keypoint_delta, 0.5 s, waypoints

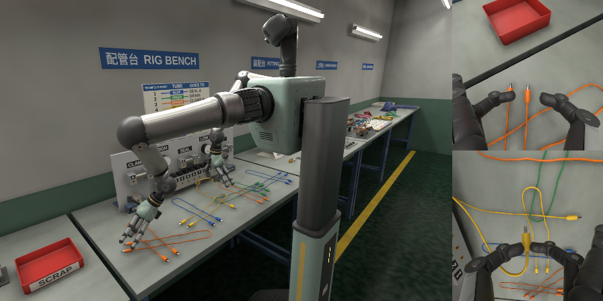R -76 517 1157, -10 99 -3, 80 6 -60, 8, tips 0 -15 129, 23 103 128, 0 11 131, -23 102 129. L -389 581 820, -63 74 -25, -23 13 96, 36, tips 0 28 129, 23 -102 130, 0 -26 131, -23 -102 130. Base. Camera 637, -1 29 96, 100 2 0

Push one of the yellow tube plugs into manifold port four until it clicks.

R464522491461484535455492569t500516490i500500500m500475481r500500500 L500500500t500499500i500500500m500500500r500500500 B500500500
